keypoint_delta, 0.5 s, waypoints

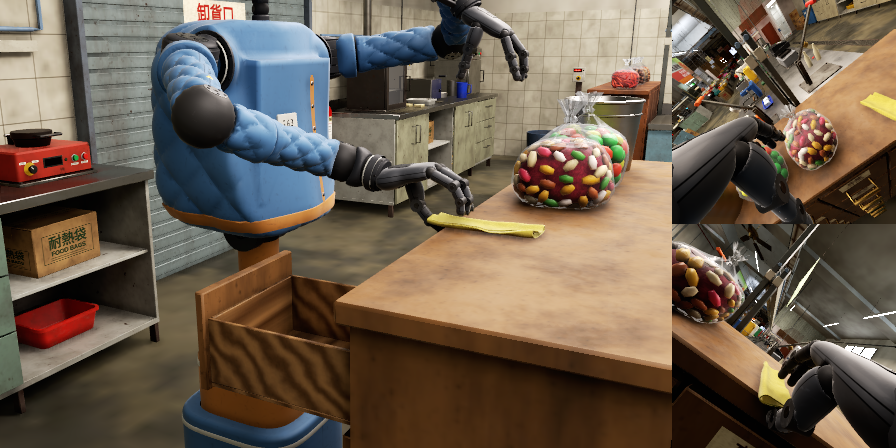R 195 279 1122, 57 76 -31, 67 -64 -36, 44, tips 17 16 124, 26 77 124, 6 77 124, -15 77 121. L 310 55 1401, 0 100 0, -88 0 48, 96, tips 17 13 122, 29 -106 123, 6 -107 125, -18 -107 121. Camera 1328, 0 25 97, 100 1 0

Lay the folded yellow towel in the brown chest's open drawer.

R499495502509490493489510504t500507500i500492500m500490500r500490500 L500500500501500501501500500
